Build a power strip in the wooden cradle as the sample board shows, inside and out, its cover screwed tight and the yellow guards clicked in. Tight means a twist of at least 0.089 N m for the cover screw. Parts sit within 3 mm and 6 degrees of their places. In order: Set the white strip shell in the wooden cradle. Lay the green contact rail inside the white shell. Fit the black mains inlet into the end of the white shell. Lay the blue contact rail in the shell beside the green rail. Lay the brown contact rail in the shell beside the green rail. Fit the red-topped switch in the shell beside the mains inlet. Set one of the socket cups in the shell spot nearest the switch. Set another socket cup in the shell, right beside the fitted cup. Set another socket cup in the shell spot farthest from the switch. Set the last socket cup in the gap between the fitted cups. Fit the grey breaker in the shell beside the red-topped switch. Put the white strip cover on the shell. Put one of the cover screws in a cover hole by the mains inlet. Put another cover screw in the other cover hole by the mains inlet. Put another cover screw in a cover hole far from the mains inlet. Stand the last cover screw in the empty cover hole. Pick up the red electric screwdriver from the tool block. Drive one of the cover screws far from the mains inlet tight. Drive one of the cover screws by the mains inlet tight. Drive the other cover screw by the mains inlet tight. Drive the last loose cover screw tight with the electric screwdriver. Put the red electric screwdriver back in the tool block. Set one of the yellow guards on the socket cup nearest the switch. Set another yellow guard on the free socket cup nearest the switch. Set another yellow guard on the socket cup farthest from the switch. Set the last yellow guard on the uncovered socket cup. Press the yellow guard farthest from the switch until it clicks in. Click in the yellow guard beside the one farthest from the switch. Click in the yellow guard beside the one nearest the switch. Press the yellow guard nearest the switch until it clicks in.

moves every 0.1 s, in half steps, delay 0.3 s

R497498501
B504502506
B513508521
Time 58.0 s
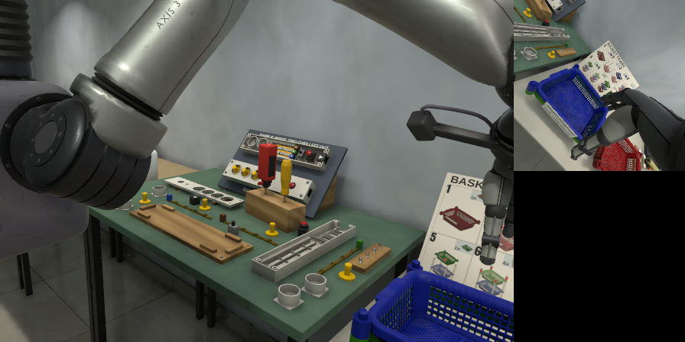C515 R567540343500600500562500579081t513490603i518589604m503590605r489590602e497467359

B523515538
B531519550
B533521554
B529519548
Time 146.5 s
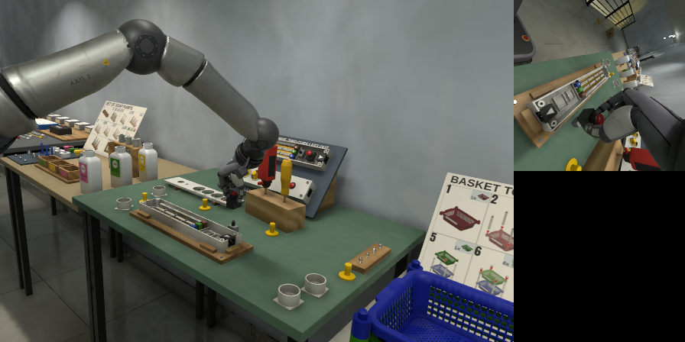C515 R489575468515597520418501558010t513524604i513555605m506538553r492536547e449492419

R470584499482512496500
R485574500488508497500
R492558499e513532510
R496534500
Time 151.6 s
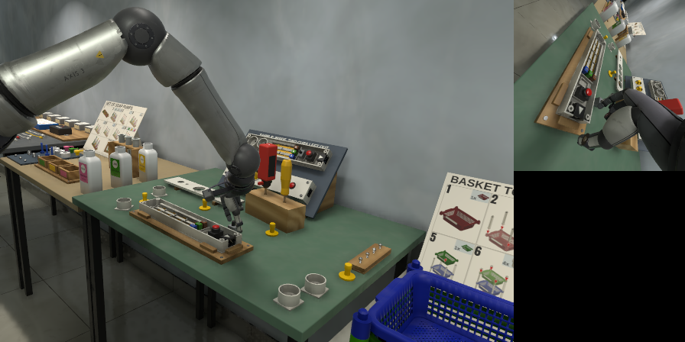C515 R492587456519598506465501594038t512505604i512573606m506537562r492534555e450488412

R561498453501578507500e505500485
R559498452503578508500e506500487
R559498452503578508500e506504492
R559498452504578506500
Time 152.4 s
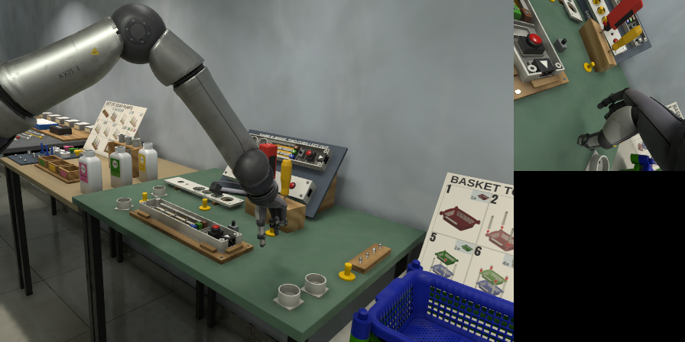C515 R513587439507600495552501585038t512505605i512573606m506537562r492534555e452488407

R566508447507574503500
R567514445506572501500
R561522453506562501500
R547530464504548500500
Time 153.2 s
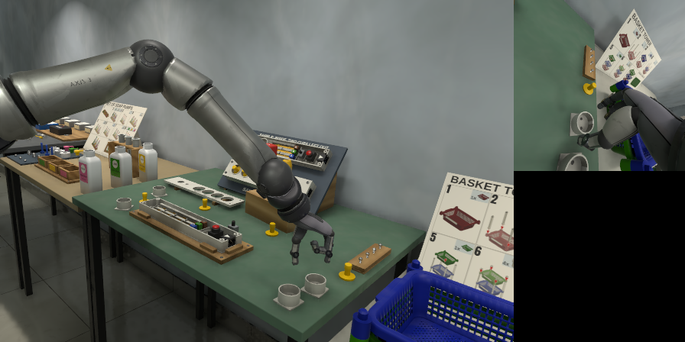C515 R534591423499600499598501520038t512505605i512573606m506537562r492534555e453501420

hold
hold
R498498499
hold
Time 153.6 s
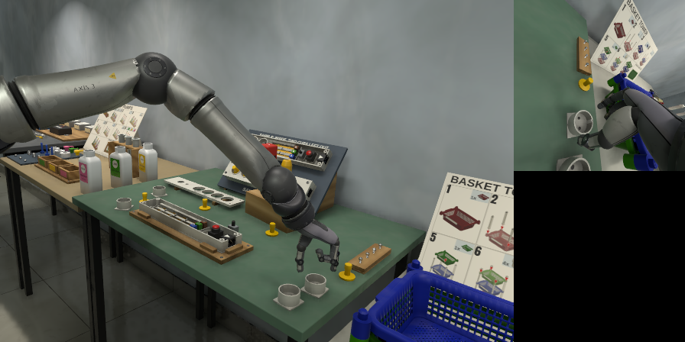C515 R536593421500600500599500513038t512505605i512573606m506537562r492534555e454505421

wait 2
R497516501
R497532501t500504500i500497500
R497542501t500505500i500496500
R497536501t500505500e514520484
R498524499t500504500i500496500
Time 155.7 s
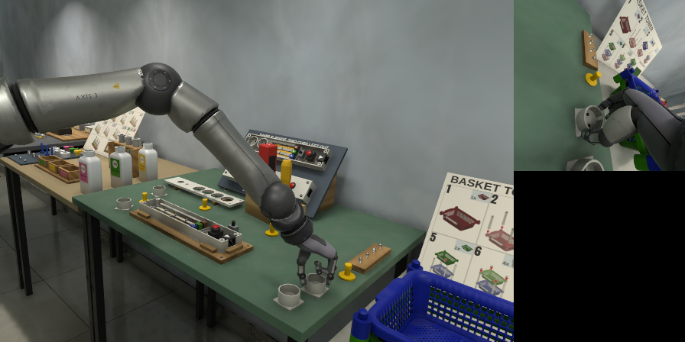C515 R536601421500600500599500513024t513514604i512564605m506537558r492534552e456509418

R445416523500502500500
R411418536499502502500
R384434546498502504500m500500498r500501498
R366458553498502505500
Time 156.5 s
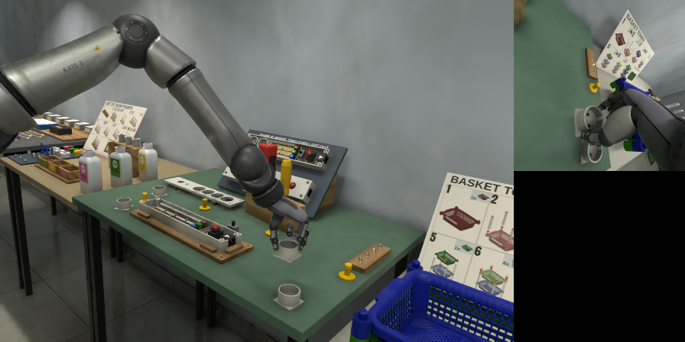C515 R518585429498600500599501512024t513514605i512563605m506537553r492535548e444488424

R374502588499504506500
R385500599499504506500
R393498610499502506500e464468488
R400500619500502504500e482476487
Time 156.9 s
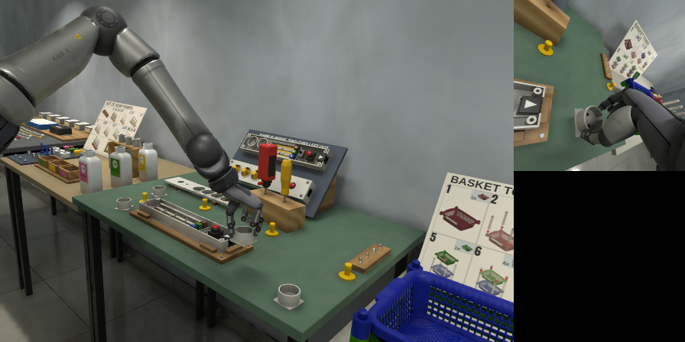C515 R495584442496600499599504510024t513514605i512563605m506538552r491536547e424484439

R406502624500502504500e494490493
R412508625500502504500e505506502
R418520617500502504500e520522509
R434530597500502504500e529532513
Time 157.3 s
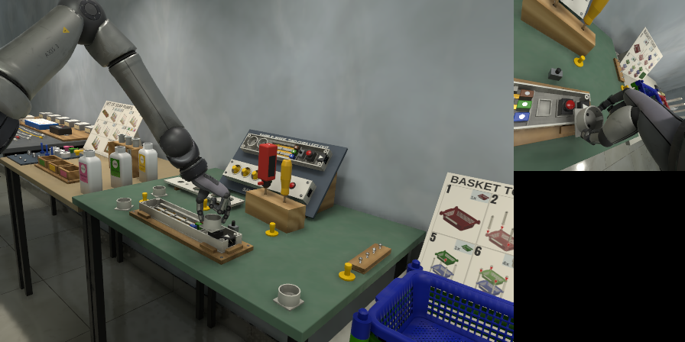C515 R476585459493600499599507508024t513514605i512563605m506538552r491536547e415479439

R454536567501502503500e530536516
R474532539e523530513
R488520517
hold
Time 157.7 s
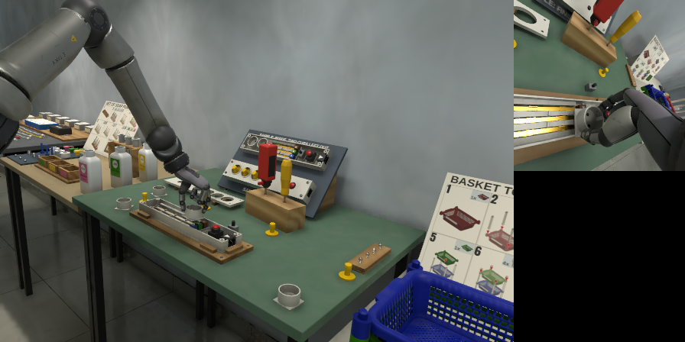C515 R463587479491600499599509506024t513514605i512563605m506538552r491536547e417482440

hold
hold
hold
hold
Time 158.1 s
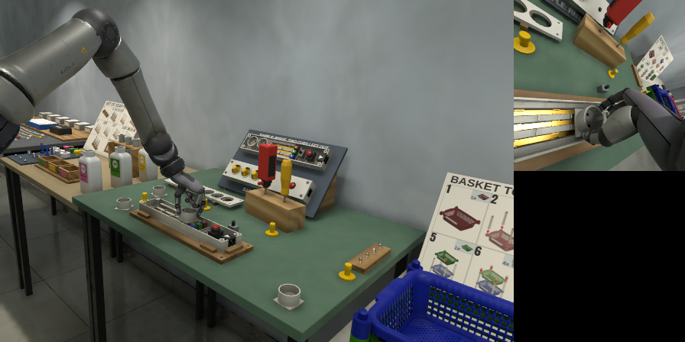C515 R460592484490600499599510506024t513514605i512563605m506538552r491536547e420486442

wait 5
R500498500
hold
hold
Rt500514498
hold
hold
R498502499
R499506497502500501500
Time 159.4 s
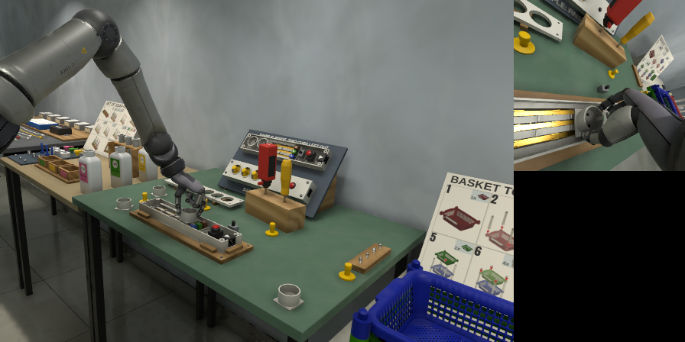C515 R460592484490600499599510506024t513514605i512563605m506538552r491536547e420486442

R499508497504500502500
R501508498
R503506499
R506504501
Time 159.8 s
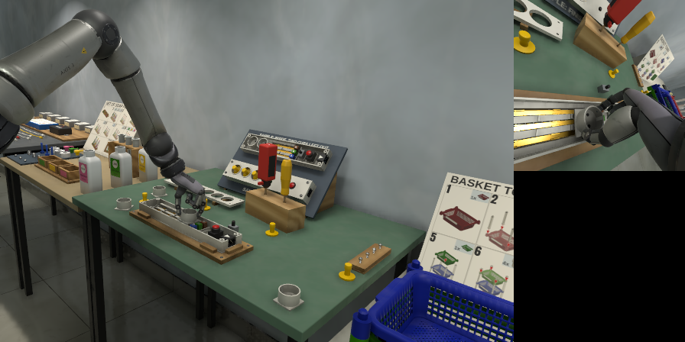C515 R460592484490599500599510506024t512514605i512563605m506538552r491536547e420486442

R508502501501500498500
R504502500500500496500e498504504
R500502500500500491500e487504509
R494504499501500487500e478506514
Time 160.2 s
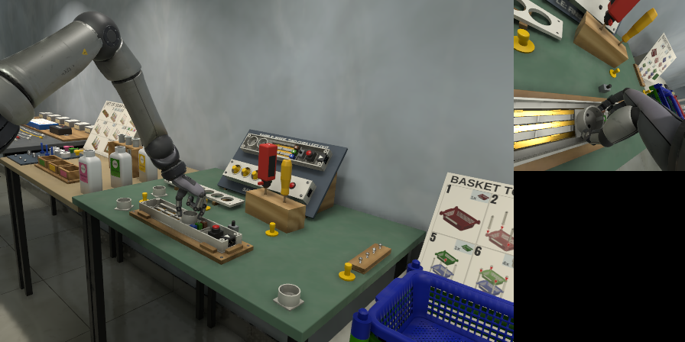C515 R461594484489599501599511506025t512514605i512563605m506538552r491536547e420487442

R492506499502500486500
R490506498501500487500e476506513
R490504498e488504508
R492502499500500496500
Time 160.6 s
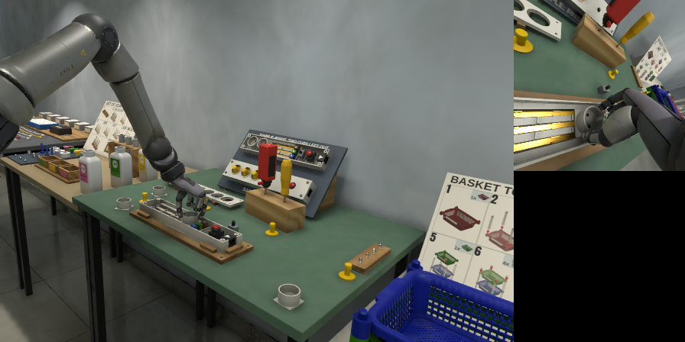C515 R461594484494600501600505506025t512513605i512563605m506538552r491536547e419488443

hold
hold
hold
Rt501511498i502490499
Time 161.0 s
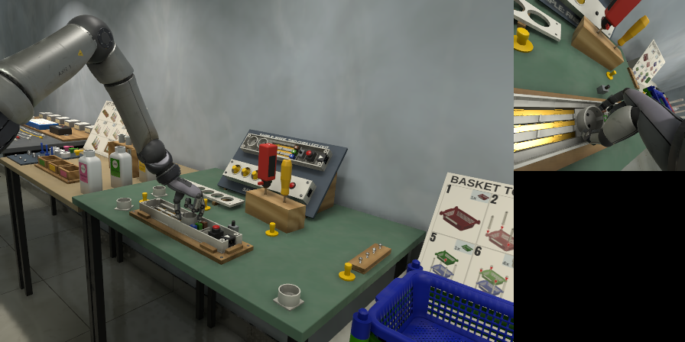C515 R460595484499600502600501506024t512514605i512563605m506538552r491536547e416488445

Rt500504500i500497500
Rt500499500i500501500
Rt500497500i500501500
Rt500496500i500502500
Rt500495500i500503500
Ri500504500m500499504r500499504
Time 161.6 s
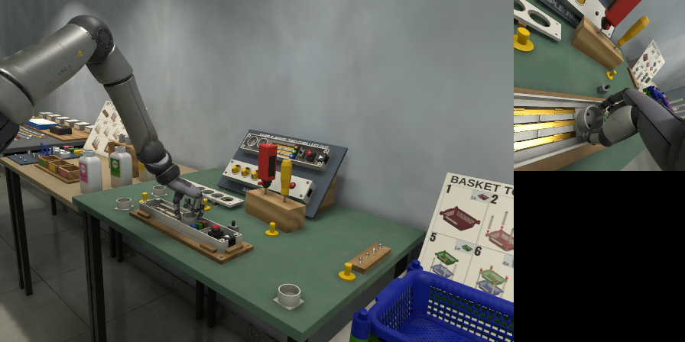C515 R460595484499600501600501506026t512513605i512565605m506538552r491536547e416488445

Rt500498500m500499505
Rr500500505
Rm500500505r501499505
R500494500m500500505
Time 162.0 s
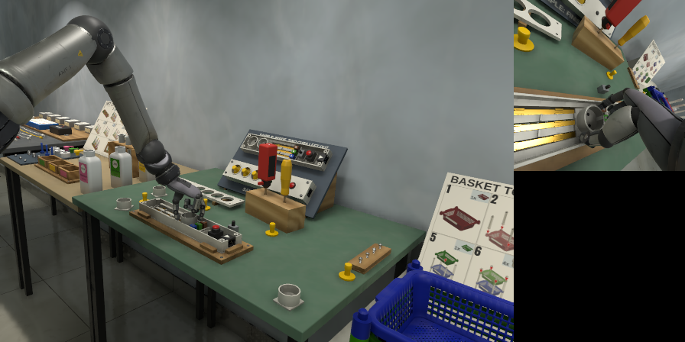C515 R460595484499600501600501506032t512509605i512569605m506537554r491535548e416489445

R502472496r500499503e519478478
R510448487t500497500i500504500m499500503e529460460
R536442455e533450447
R564450422500502500500m500500501r500500501e529452445
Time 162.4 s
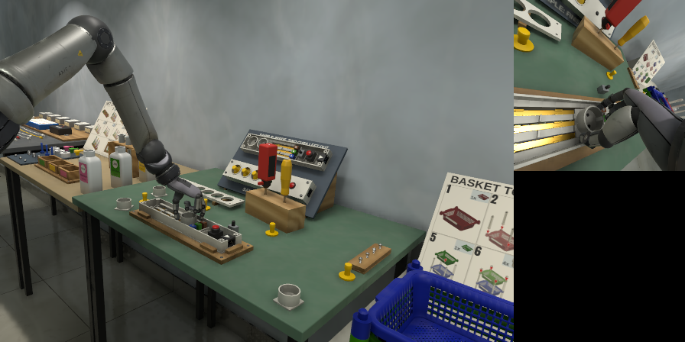C515 R460595484499600501600501506033t512508605i512570605m506537560r492534554e416488445

R585468396e530464452
R594484385498504499500t501499500e532476458
R596494381e539486463
R597498379498504499500e549492456
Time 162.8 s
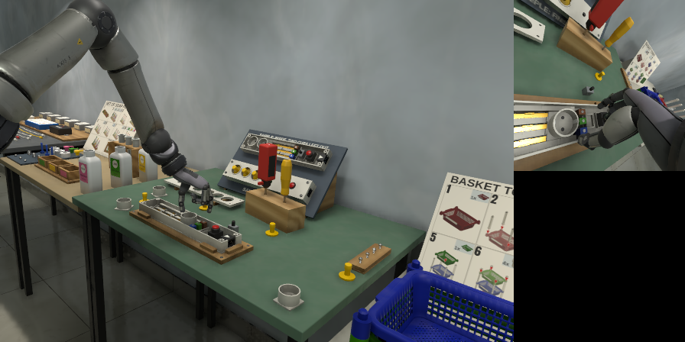C515 R467586476499600502600500506037t512506605i512573605m505537562r491534555e420481438

R598498377
R598498377500504500500
R598500377498504499500
R598500377498504499500
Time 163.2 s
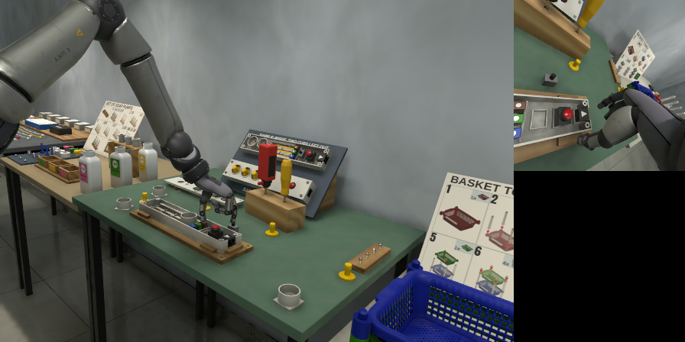C515 R483585456500600501600500504038t513505605i512573605m505537562r491534556e427478431

R597502379498504499500e565514415
R597504379e559522419
R596512381e557532423
R591524387498502499500
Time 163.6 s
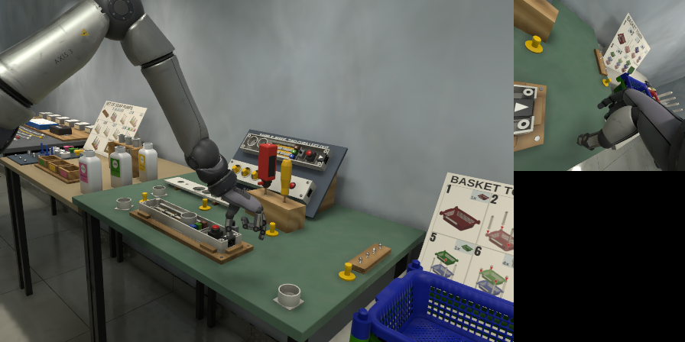C515 R500585435499600501600501502038t513505605i512573605m505537562r491534556e440478417

R571536411
R548542438499502497500
R523532469
R508516486
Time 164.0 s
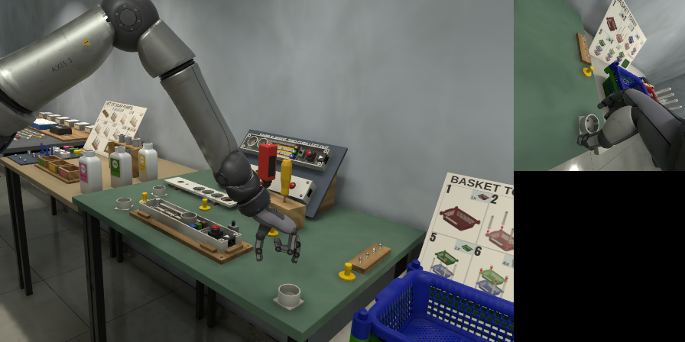C515 R516588416499600500600501501038t513505605i512573605m505537562r491534556e449483404

R502504496
hold
hold
hold
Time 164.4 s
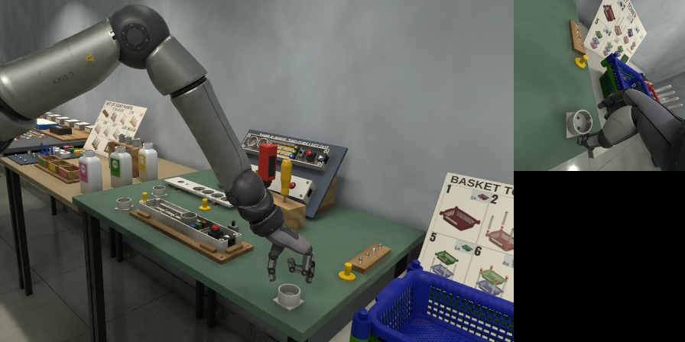C515 R521593410500600500600500500038t513505605i512573605m505537562r491534556e455489397

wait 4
R497516503500502500500
R496534505t500503500i501496500
R496544505
R497540503t500503500i500495500
R497524501t500503500i500495500
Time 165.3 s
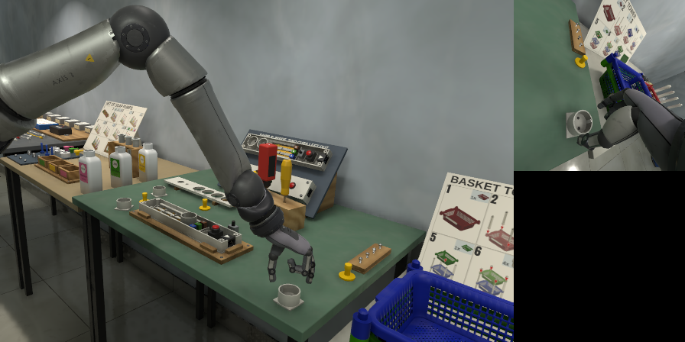C515 R521594410500600500600500500038t513505605i512573605m505537562r491534556e455490397

Rt500503500i500495500
Rt500503500i500495500
Rt500504500i500495500
Rt500504500i500495500
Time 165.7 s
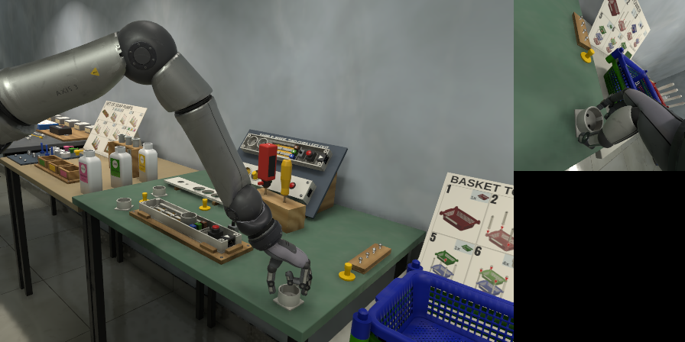C515 R521600410500600500600500499033t513508605i513569605m505537562r491534556e458495395

Rt500501500i500499500
Rt500505499i501494499m500500499r500500499
Rt500511499i501490498m500500497r500500497
Rt500513498i501487497
Rm500500497
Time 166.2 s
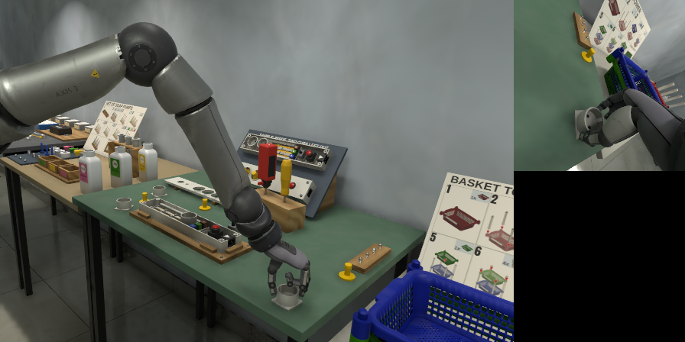C515 R521601411500600500600500499027t513510605i513564606m505537562r491534556e458495394

Rt501514498i501487498m500500497r500500498
Rr500500498
Rm500500497r500500498
Re502504486
Rm500500498r500500498e505506469
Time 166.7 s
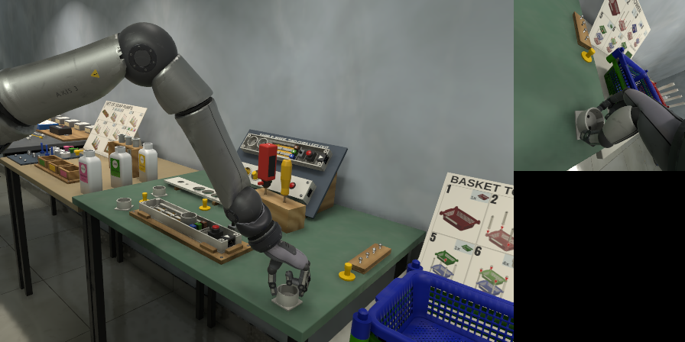C515 R521601410500600500600500499025t513512604i513562605m506537559r491534553e458495394

Rm500500498e505510454
R497480503e499494464
R493454506m500500498r500501498e486468487
R480424524499498502500
